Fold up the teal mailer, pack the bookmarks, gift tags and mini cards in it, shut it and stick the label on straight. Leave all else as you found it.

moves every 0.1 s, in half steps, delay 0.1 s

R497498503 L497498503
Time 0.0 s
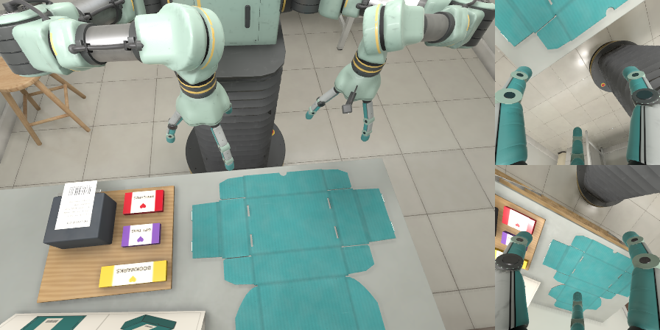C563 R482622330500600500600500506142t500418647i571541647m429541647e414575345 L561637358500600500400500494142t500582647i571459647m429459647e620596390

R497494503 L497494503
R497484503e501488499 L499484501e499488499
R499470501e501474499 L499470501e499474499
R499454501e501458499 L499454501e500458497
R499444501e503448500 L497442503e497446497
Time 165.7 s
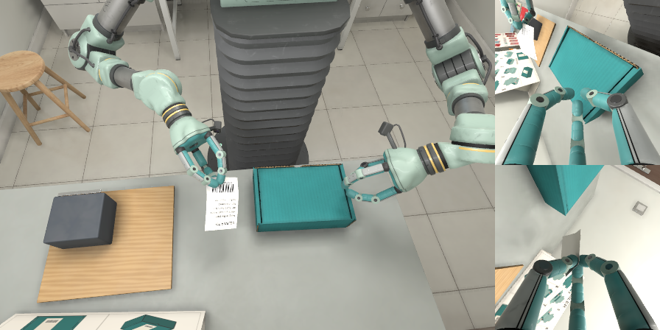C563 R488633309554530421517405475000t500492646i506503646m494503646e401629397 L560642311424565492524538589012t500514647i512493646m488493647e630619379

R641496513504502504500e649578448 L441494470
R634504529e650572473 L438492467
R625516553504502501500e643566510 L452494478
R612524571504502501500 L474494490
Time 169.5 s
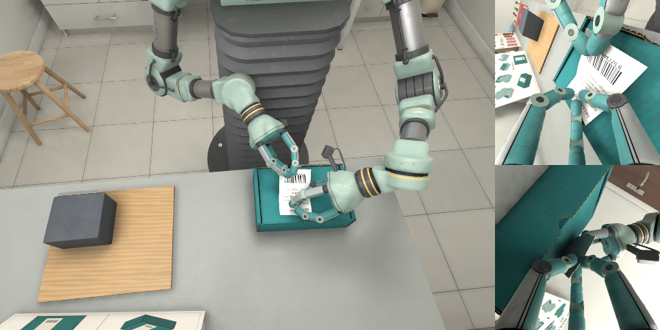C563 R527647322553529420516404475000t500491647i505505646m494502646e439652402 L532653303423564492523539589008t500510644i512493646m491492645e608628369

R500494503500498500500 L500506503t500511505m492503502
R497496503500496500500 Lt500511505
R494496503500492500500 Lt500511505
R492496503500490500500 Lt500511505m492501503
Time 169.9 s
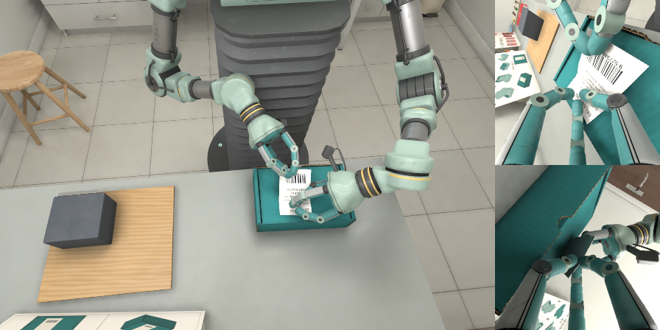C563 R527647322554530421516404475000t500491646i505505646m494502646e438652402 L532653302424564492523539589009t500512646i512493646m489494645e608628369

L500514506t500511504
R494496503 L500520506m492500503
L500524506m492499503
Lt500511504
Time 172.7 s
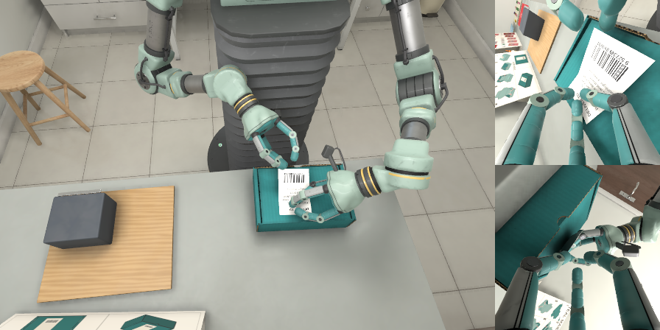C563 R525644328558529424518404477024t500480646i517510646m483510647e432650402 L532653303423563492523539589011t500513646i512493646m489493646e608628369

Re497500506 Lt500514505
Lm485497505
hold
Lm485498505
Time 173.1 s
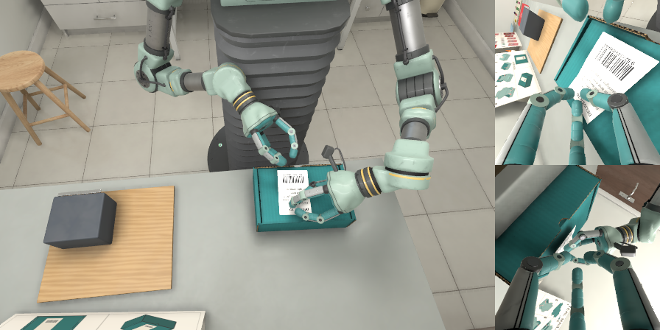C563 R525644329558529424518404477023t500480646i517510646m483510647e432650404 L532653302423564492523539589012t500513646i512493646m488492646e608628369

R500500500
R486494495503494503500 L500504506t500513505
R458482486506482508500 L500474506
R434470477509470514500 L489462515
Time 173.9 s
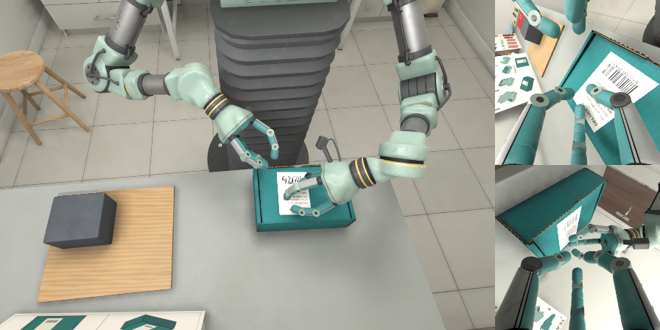C563 R511639325570541441533409476023t500480646i517510646m483510647e409633387 L528649306424565492523538589025t500522650i512493646m477491650e610627369

R418462476513460518500 L499532507m509501497e482520513
R423464475512462517500 L501530501
R428466474510466515500e445346462
R435470476509470514500t500497500i503501500m497502500e464378474 L503512503m499501500
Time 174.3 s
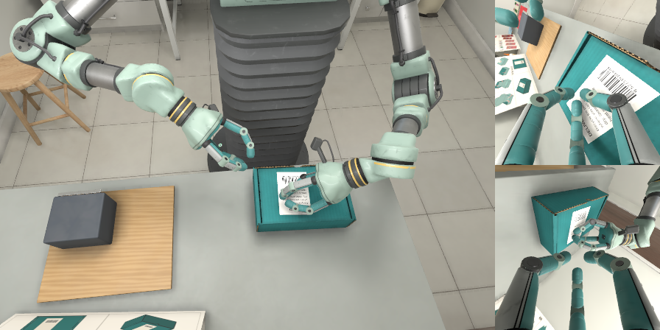C563 R498634322576552462548415479023t500480646i517510646m483510647e391603375 L527653308424564492523538589010t500512646i512493646m489492646e607630371

R454476482507478510500t500489500i510505500m490506500e481424485 L503488500
Rt500483500i516509500m485509500e491460492 L504462501t500504502m497503501
L522458518
Ri508505500 L543472542m499500500
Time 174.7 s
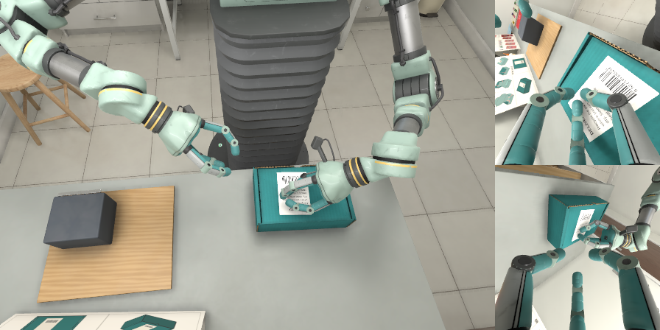C563 R490631319577557473554418481048t500467647i528516647m473516647e386587372 L527650307424565492523538590012t500514647i512493646m488493647e608630370

R503496506500500500500 L546502548t500499500
L530518533t500499500m501499500
L510528512
L501534501
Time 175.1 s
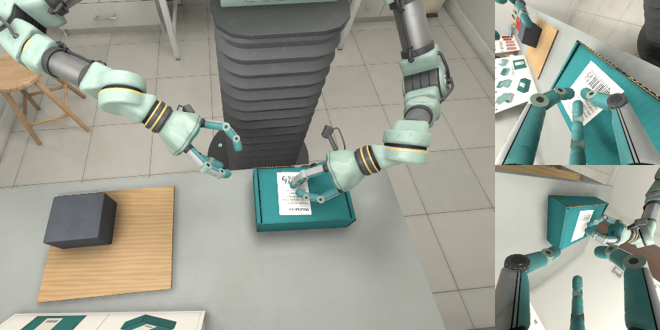C563 R490630319577557473554418481059t500462646i533519646m468519647e386586372 L533650314424565492523538589012t500514647i512493646m488493647e615629375

L500526500
hold
L503490503
L500462503t500504501m497501500
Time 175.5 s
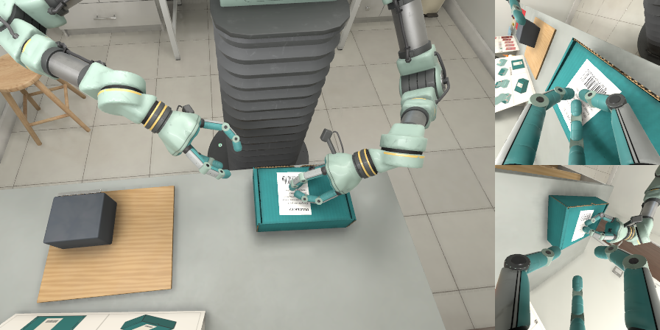C563 R490630319577557473554418481059t500462646i533519646m467519647e386586372 L533653314424564492523538589009t500511645i512493646m490492646e614631377

L481458518m497502500
L456472538e487508499
L453502541t500499500m500500501
L469520531t500499500m501500500
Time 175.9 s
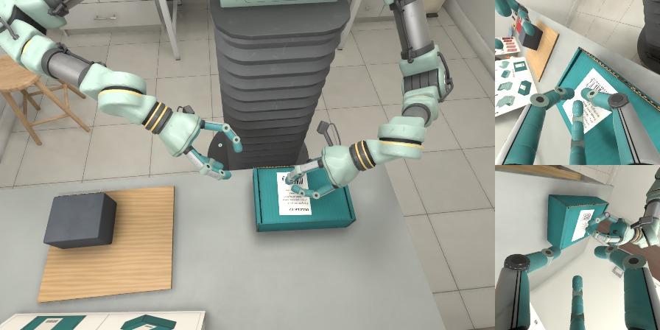C563 R490631319577557473554418481059t500462646i533519646m467519647e386586372 L529649317424565492523538590013t500515647i512493646m487494646e615629375

L489530512
L499534504
L501526501
R503498503 L503512503
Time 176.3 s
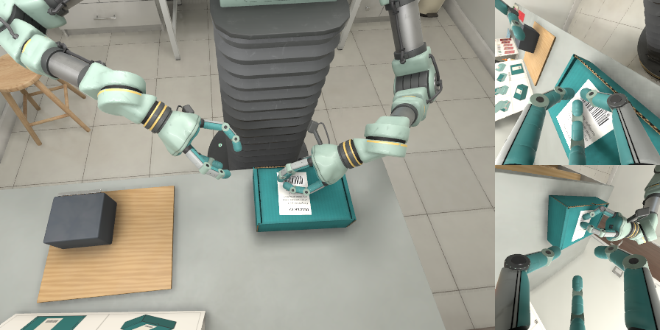C563 R490630319577557473554418481059t500462646i533519646m467519647e386586372 L526653319424564492523538589010t500513646i512493646m489493646e612633378

L504490501m498500501
L504462501t500504502m497501501
L519458515
L537470534e538490521
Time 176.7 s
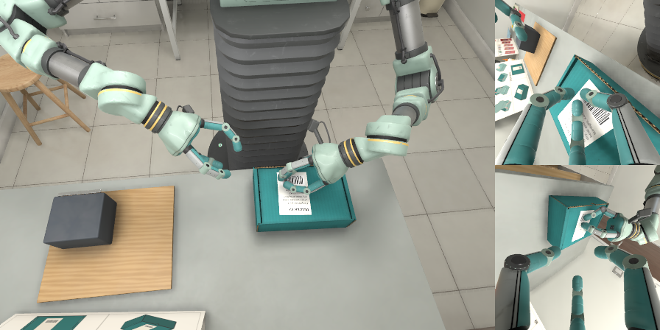C563 R490631319577557473554418481059t500462646i533519646m467519647e386586372 L526651319424565492523538590012t500514647i512493646m488493646e612632378

L538500538t500499500
L525520526t500499500
L509532511
L503534503m501500500
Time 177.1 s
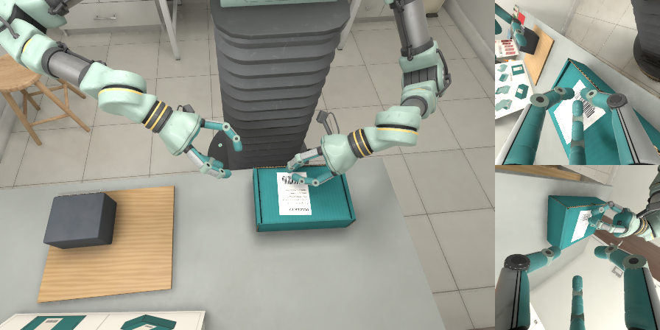C563 R490630320577557473554418481059t500462646i533519646m467519647e386586372 L531651324424565492523538589012t500514647i512493646m488493647e618632382

L500526500
L501514501m499500500
hold
Lt500503501m497501501
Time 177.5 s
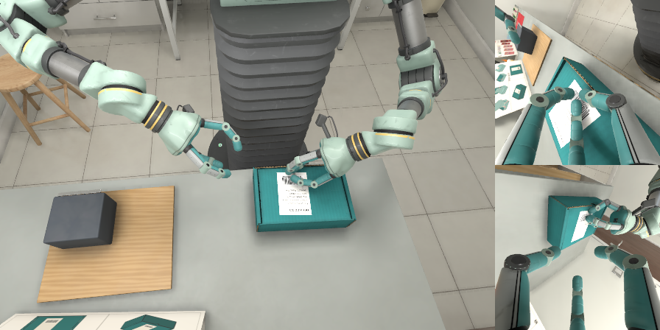C563 R490630320577557473554418481059t500462646i533519646m467519647e386586372 L531654324424564492523538589009t500511646i512493646m490492646e617633383

Lt500504501
Lt500505501m496502501
Lt500505502
Lt500505503m495502502
Lt500506503
Lt500501500i496502498m501503499
R503498500 Lt500497499i492505496m505505497
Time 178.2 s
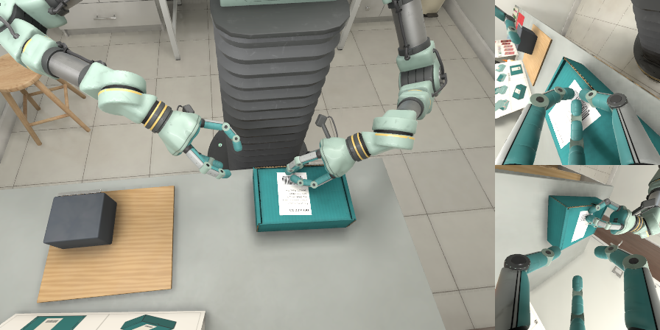C563 R490630319577557473554418481059t500462646i533519646m467519647e386586372 L531654324423564492523538589009t500512645i512493646m491492646e617633383

Lt500498499i493504497
R504498501 Lt500498500i495503498
R504498501 Lt500502501i499500499m500501499
Lt500503501i500499500m499500500
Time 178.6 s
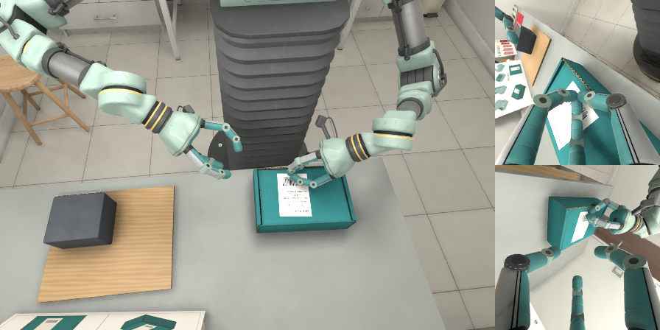C563 R490631319577557473554418481059t500462646i533519646m467519647e386586372 L531654324424564492523538589000t500509643i507496644m494495644e617634383

Lt500504502i501499501m497500501
hold
L501492501t500502501i499501499m499501500
L501462501
L517434497t500503501i499500499m499500500
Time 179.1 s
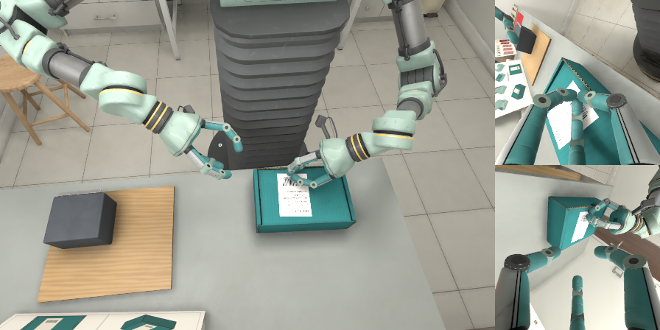C563 R490631319577557473554418481059t500462646i533519646m467519647e386586372 L531654324424565492523538590002t500510644i508496645m493496644e617633383

L553418489t500507502i505496501m494496502e544452478
L591422481t500514503i513492503m487492503
L614426477t500515502i516491503m484491503
L622428474t500511501
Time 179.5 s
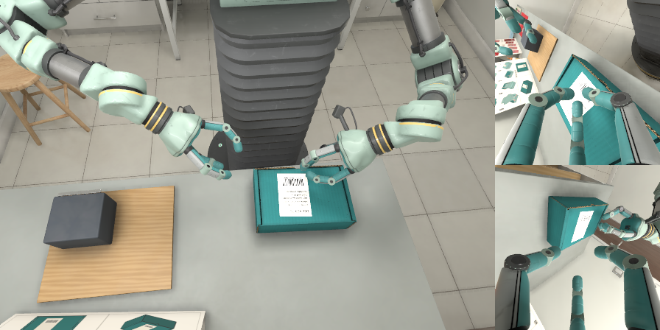C563 R490631319577557473554418481059t500462646i533519646m467519647e386586372 L541642321424565492523538589021t500520646i515491646m485491646e623627380

L624428473
L607438476e550444502
L569458485
hold
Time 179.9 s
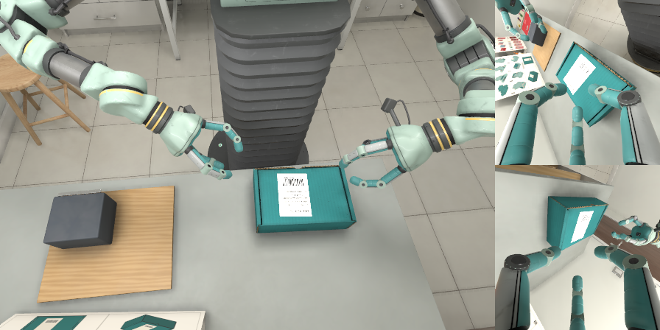C563 R491631319577557473554418481059t500462646i533519646m467519647e386586372 L560631317424565492523538589040t500528647i524486647m476486647e635615381

hold
hold
hold
hold
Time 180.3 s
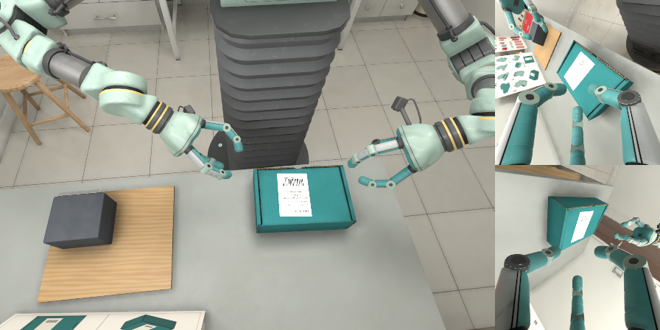C563 R491631319577557473554418481059t500462646i533519646m467519647e386586372 L562629316424565492523538589040t500528647i524486647m476486647e637613381

hold
hold
L501498501
hold
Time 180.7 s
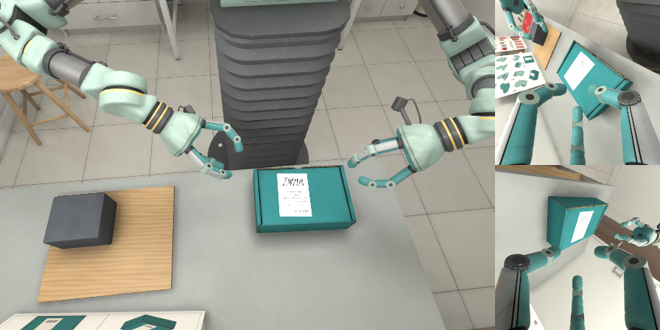C563 R491631319577557473554418481059t500462646i533519646m467519647e386586372 L562629316424565492523538589040t500528647i524486647m476486647e637613381

hold
hold
hold
hold
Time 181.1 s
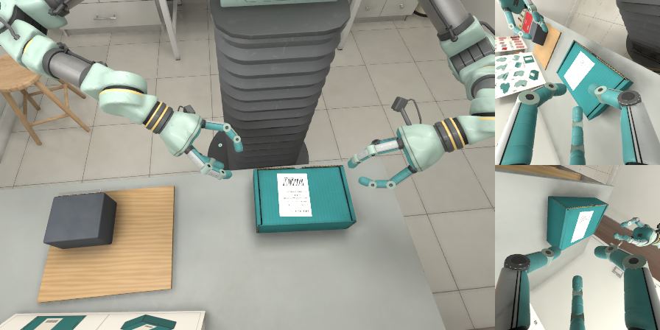C563 R491631319577557473554418481059t500462646i533519646m467519647e386586372 L562630316424565492523538589040t500528647i524486647m476486647e637613381

done
